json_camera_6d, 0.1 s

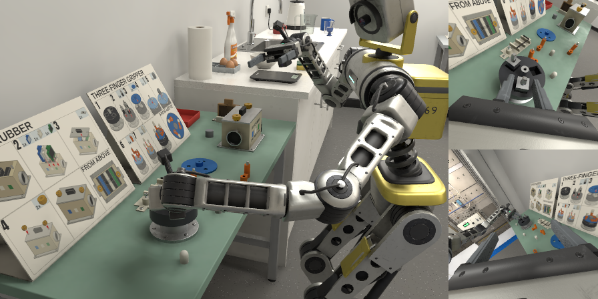R 131 -273 1360, -61 45 -65, -74 -4 68, 110. L -115 118 1000, -15 20 97, 98 -6 17, 37. Base. Camera 603, 1 -92 -39
{"right": {"position": [0.131, -0.273, 1.360], "rotation": [-0.284, -0.891, -0.356, -0.736, -0.036, 0.676], "gripper": 0.110}, "left": {"position": [-0.115, 0.118, 1.000], "rotation": [-0.095, -0.978, 0.187, 0.984, -0.064, 0.169], "gripper": 0.037}, "base": [0.000, 0.000, 0.000]}

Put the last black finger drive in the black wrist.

{"right": {"position": [0.140, -0.269, 1.416], "rotation": [-0.332, -0.866, -0.375, -0.642, -0.084, 0.762], "gripper": 0.071}, "left": {"position": [-0.111, 0.094, 0.974], "rotation": [-0.108, -0.977, 0.185, 0.979, -0.072, 0.189], "gripper": 0.037}, "base": [0.000, 0.000, 0.000]}
